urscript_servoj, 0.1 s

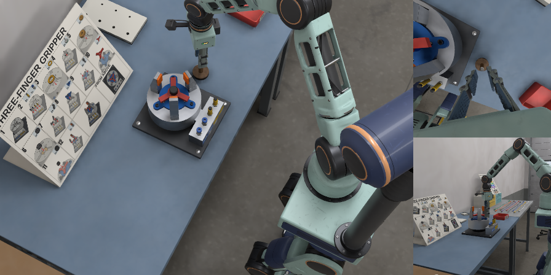R joints 41 45 25 95 -25 46 -46, 515 -205 98, -1 1 -100, 66 -75 -1, 28. Torso joints 411. Base. Camera 49 682 1849, 17 -35 -92, -89 -47 1
servoj([0.7220, 0.7786, 0.4448, 1.6652, -0.4282, 0.8035, -0.8064])
rq_move(202)
set_torso([0.411])
set_base([0.000, 0.000, 0.0000])

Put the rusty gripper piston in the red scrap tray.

servoj([0.7134, 0.7873, 0.4333, 1.6724, -0.4331, 0.7805, -0.7864])
